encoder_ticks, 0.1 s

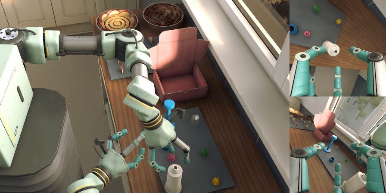R joints 13 27 -35 133 -154 42 -102, 435 18 933, 57 82 -6, 82 -57 0, 76, tips 0 -46 147, 39 23 147, -40 23 147. L joints 85 13 -80 100 -149 102 32, 550 -51 937, 40 -21 -89, 83 -32 45, 69, tips 0 43 147, 37 -21 147, -37 -21 147. Torso joints 313. Base. Camera 474 -612 1839, -1 67 -74, 100 2 1
2200,2353,1647,3563,291,2530,889,76,0,-46,147,39,23,147,-40,23,147,3010,2198,1134,3185,355,3210,2408,69,0,43,147,37,-21,147,-37,-21,147,313,0,0,2048

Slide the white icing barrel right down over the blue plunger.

2200,2353,1647,3563,292,2530,889,76,0,-47,147,40,23,147,-40,23,147,3003,2192,1132,3165,367,3208,2396,70,0,43,147,37,-21,147,-37,-22,147,313,0,0,2048
